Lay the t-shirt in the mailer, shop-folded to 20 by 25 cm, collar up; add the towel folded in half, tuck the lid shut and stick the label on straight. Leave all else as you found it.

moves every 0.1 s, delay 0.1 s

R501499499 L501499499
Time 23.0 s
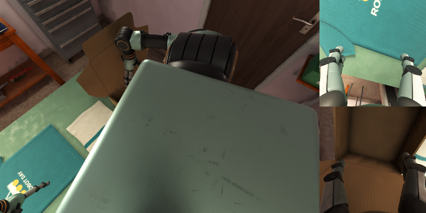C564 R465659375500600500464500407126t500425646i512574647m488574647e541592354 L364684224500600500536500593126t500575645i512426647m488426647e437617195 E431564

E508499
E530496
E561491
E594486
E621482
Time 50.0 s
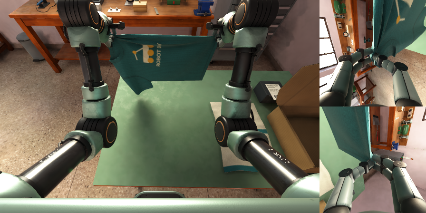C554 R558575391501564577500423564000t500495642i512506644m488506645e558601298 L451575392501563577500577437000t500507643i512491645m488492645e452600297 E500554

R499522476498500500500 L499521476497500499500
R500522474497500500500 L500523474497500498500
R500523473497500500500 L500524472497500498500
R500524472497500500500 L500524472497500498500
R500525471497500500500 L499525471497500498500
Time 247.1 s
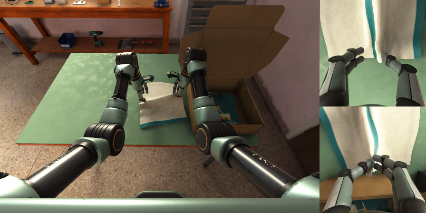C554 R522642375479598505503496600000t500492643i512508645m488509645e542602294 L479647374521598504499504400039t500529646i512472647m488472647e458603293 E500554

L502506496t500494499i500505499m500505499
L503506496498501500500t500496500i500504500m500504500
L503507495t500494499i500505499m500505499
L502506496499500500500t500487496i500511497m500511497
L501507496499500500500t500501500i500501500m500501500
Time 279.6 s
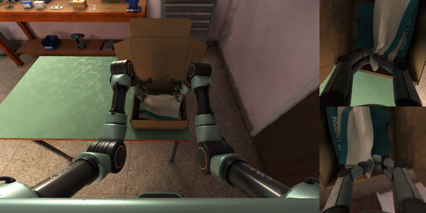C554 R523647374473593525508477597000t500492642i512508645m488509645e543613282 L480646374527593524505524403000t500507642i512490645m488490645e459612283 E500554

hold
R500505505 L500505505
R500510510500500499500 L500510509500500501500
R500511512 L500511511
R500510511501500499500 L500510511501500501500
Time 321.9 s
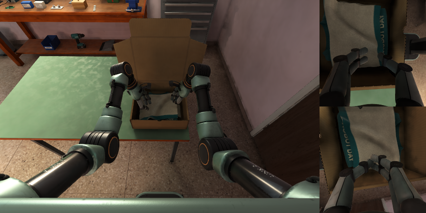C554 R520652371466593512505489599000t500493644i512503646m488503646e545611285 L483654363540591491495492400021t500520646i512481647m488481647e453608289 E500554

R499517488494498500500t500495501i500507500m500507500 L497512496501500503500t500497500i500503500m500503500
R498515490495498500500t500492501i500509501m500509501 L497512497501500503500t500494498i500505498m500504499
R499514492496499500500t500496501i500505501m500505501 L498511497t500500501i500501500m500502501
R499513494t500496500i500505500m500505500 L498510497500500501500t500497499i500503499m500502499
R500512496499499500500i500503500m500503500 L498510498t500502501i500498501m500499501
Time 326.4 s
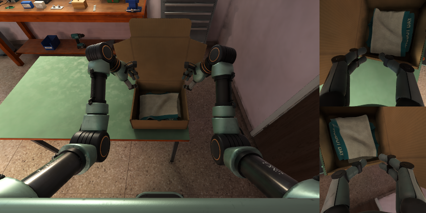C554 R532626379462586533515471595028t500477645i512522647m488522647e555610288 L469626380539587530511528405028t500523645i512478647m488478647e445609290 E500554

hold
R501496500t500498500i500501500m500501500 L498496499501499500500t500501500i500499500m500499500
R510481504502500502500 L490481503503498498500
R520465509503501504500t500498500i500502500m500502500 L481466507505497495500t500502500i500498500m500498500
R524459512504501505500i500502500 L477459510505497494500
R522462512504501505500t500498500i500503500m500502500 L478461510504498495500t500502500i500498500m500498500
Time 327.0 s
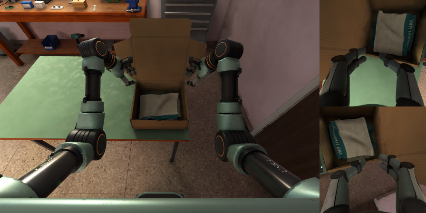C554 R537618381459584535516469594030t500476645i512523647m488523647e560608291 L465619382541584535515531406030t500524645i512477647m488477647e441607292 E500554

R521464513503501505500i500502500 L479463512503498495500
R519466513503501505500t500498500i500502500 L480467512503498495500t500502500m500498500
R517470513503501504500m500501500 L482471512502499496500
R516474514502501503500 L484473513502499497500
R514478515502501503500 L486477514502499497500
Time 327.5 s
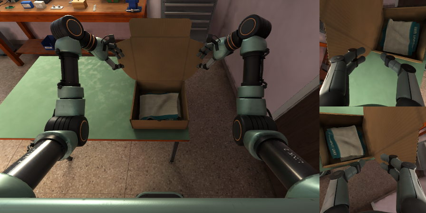C554 R547600389453578540521466591035t500473646i512526647m488525647e572598299 L454600389547578541521535409034t500527646i512475647m488475647e429598299 E500554

R512481516 L488482515501499497500
R510485516501500502500 L489486515
R509488516500500502500 L491488515500500498500
R509489517500500502500 L492488517501500498500
R507489518 L492489518501500499500
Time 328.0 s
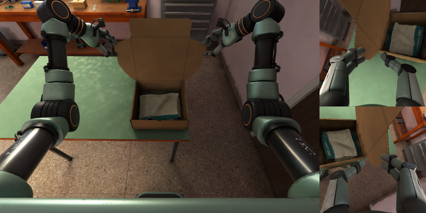C554 R554591398450576542523465591036t500473646i512526647m488526647e576586305 L448591398550576542523535409035t500527646i512475647m488474647e424587305 E500554

R506491519501501501500 L492491518500500499500
R505492520 L493492520
R504494520 L495495520
R503495519 L497496519
R502498510500500500500 L499497511
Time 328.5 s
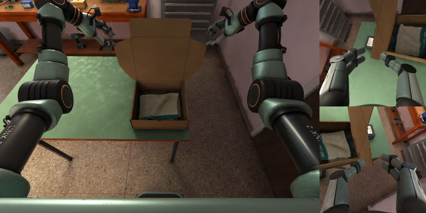C554 R557587410448575542524466591036t500473646i512526647m488526647e575571311 L444587409552575542524534409035t500527646i512475647m488474647e424573311 E500554

L500497502501499499500
hold
L500499497
hold
hold
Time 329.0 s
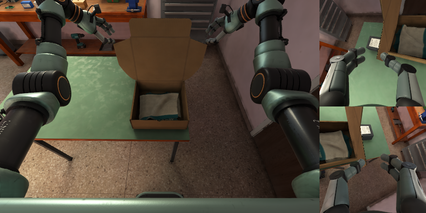C554 R558586413448575542524466591036t500473646i512526647m488526647e575566313 L443586413552574543525535410035t500527646i512475647m488474647e425568313 E500554

hold
R499500497 L501500497
hold
hold
L500498498
hold
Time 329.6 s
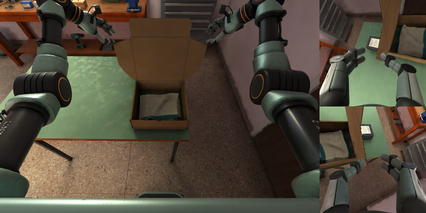C554 R557587413448575542524466591036t500473646i512526647m488526647e575567313 L444587412552574543525535410035t500527646i512475647m488474647e425569312 E500554

R499502497t500501500i500499500 L501502498t500499500
R496508495 L504508497
R494512495t500503499i500498499m500498499 L506512497t500498500i500501500m500501500
R494513495t500506499i500496499m500495499 L506512497t500499500
R495511495t500501500i500499500m500499500 L505512497t500498499i500503499m500503499
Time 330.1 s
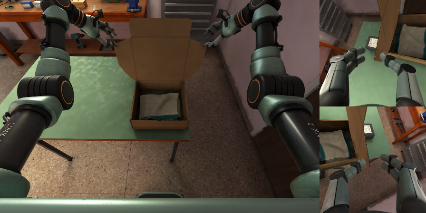C554 R556591412448575542524466591033t500475645i512525646m488525646e574570312 L445591412552574543525535410034t500526645i512475647m488475647e425572312 E500554

R495510496t500503500i500497500m500497500 L504511497t500495499i500506499m500505499
R495510497t500499500i500501500m500501500 L504510497500501500500t500499500i500502500m500502500
R496510498t500503500i500498500m500497500 L504509498499501500500t500496499i500503499m500503499
R496509499499499500500i500498500 L504510498498501500500t500501500i500500501m500500501
R496509498497498500500t500501500i500499500m500499500 L504509498498501500500t500497499i500503499m500503499
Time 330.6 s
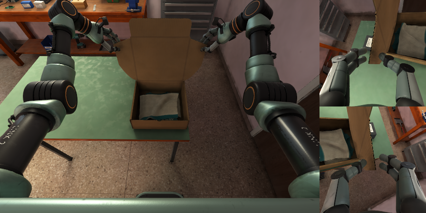C554 R553597411448575542524466591027t500478645i512523646m488522646e573576310 L448597412553574541524534409026t500522645i512479646m488478646e427575311 E500554

R497507498497498500500t500505499i500496499m500496499 L503507499498502500500t500499501i500502500m500502500
R498505498t500503500i500496500m500496500 L502504499t500497501i500504500m500505500
R499502498499499500500 L501502498499501501500t500497501
Rt500499501i500501501m500501501 L501501497t500499500i500501500m500501500
Rt500503500i500499500m500498500 L501498497500500500500t500495499i500505499m500504499
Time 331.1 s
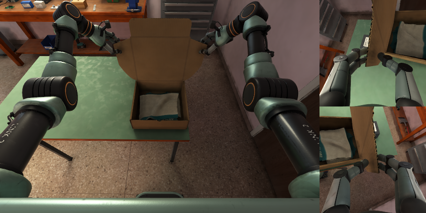C554 R552600411447576537521470593019t500482645i512518646m488518646e572573311 L449601412553576537521531407019t500519645i512483647m488482647e428572312 E500554

Rt500500501i500499500m500499500 Lt500499500i500501500m500501500
Rt500502499m500498499
Rt500502500i500498500m500498500 L499499498t500497499i500502499m500502499
Ri500496500m500497500 Lt500498500i500502500m500503500
Rt500501500i500500501m500501500 Li500501500m500501500
Rt500504499i500497499m500497499 Lt500496499i500503499m500503499
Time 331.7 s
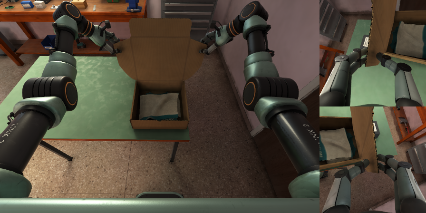C554 R552600411447576537521470593014t500485645i512516646m488515646e572572312 L449601412553576537521531407013t500515645i512486646m488485646e428572312 E500554

Rt500500501i500501500m500500501 Lt500500501i500499500m500499500
Rt500503499i500497499m500497500 Lt500497499i500502499m500502499
Rt500499501i500498501m500499501 Lt500501501i500499501m500499501
Rt500503500i500496500m500495500 Lt500497499i500502500m500502500
Ri500496501 Lt500497501i500503501m500503501
Rt500501500i500499500m500499500
Rt500504499i500497499m500497499 Lt500501500i500499500m500499500
Rt500501500i500499500m500499500 Lt500496498i500503499m500503499
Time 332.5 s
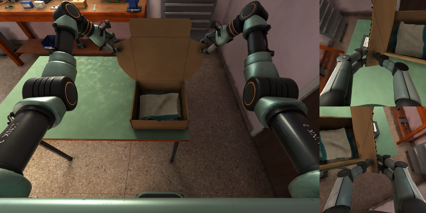C554 R552600411447576537521470593006t500488645i512512647m488511647e572572312 L449600412553576538521531407006t500511645i512489646m488488646e428572312 E500554

Rt500504499i500496499m500496499 Lt500499500i500501500m500502500
Rt500504501i500496501m500496501 Lt500497501i500504501m500504501
Rt500499500i500496500 Lt500498501
Rt500500499i500501500m500500499 Lt500496500i500505500m500505500
Rt500503498i500498498m500498498 Lt500499499i500502499m500502499
Rt500507497i500497498m500497497 Lt500495498i500504498m500504498
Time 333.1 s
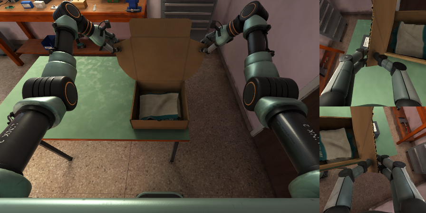C554 R552600411447576537521470593002t500489645i512509647m488508647e572572312 L449600412553576538521531407001t500509646i512491647m488491647e428572312 E500554

Rt500506498 Lt500494497i500505497m500505497
hold
Lt500494497i500505498m500506498
Rm500496499 Lm500505498
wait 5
L500498498
R500498498
hold
L500498497
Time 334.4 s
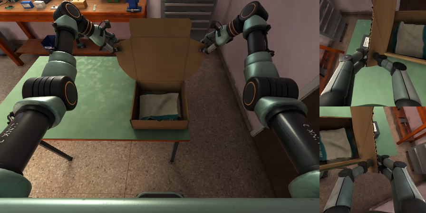C554 R552600411447576537521470593000t500491645i512509646m488508646e572572312 L449601412553576537521531407000t500508645i512491647m488491647e428572312 E500554

hold
hold
hold
R500498494499505500500 L500498494498496500500
R500498491497509500500 L501498492497491500500
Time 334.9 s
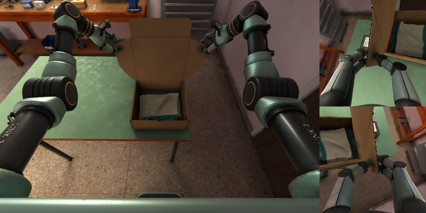C554 R552600411447576537521470593000t500491645i512509646m488508646e572572312 L449600412553576537521531407000t500508645i512491647m488491647e428572312 E500554

R499499490496509500500 L502499490496490500500
R498498491496509500500 L501498491496490500500
R498498491496510500500t500505498m500494497 L502498491496491500500
R497498492496510500500 L502498491496491500500t500494498m500508497
R496499491495510501500 L503499491495490500500
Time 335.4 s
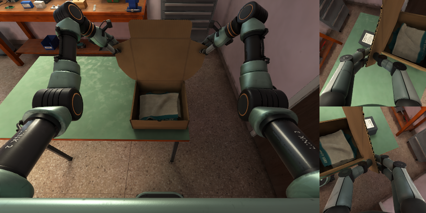C554 R552600407455579541539476589000t500491645i512507646m488510647e571581309 L449600408545579541539524411000t500508645i512493646m488490647e429581309 E500554

R496499491495509501500 L504499492495490499500
R496499492496509501500 L505499492496491499500
R495498492496510501500i500499500m500490496 L506498492496491499500
R493498492496510502500 L506498492496490498500
R492498492496510502500t500503499m500490496 L507499492496490498500i500502499
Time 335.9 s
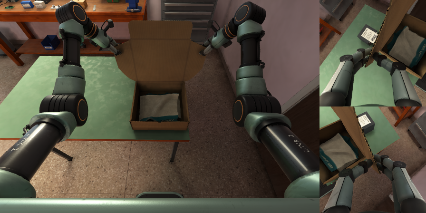C554 R551600404462582542555484582000t500492644i512507646m488512647e569585307 L450600404538582542555516418000t500507645i512493646m488488648e432585307 E500554

R492498493496509502500 L508499493496491498500
R492498493496509502500 L509498493496490498500
R492499493496510502500 L509499493496490497500
R491499493496510503500 L509499493496490497500
R491499493496509503500 L509498493496491497500t500497499i500501500
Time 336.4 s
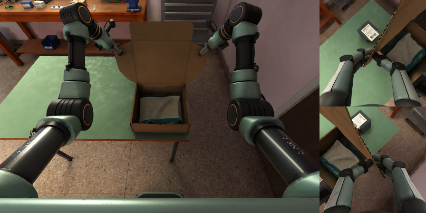C554 R549600401467584543569490572001t500493644i512507646m488515648e565589305 L452600402533584543569510428000t500507645i512493646m488485649e435588306 E500554

R491499494496510503500 L510498493496491496500
R491499494496510503500 L509498494496490496500
R490499494496509504500 L509499495496491497500
R492500496 L507499497498495498500
R494500498499501501500 L505499498
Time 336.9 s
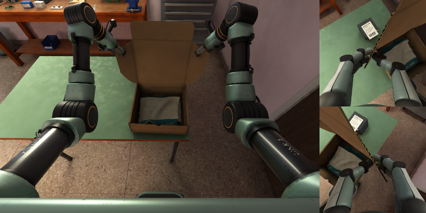C554 R546600398471586543582499558001t500493644i512507646m488516648e562590305 L455600399529586542582501442000t500506645i512492647m488485648e438590305 E500554

Rt500501500 Li500503499m500514495
hold
hold
hold
Rt500500501m500490496 Lt500498499i500502499m500509496
Rt500501500m500496499 Lt500499500i500501500m500503499
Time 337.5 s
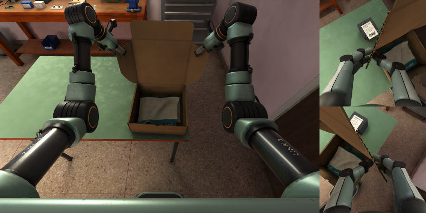C554 R546600398471586542582499557001t500493644i512507646m488516648e562590305 L455600399529586542582501443000t500506645i512492647m488487648e438590305 E500554

Rt500499500i500501500m500501500 Lt500501500i500499500m500499500
Ri500501500 Lt500502500i500498500m500498500
Lt500503500i500497500m500499500
hold
Rt500497500i500503500m500499499 Lt500504500i500496500m500500499
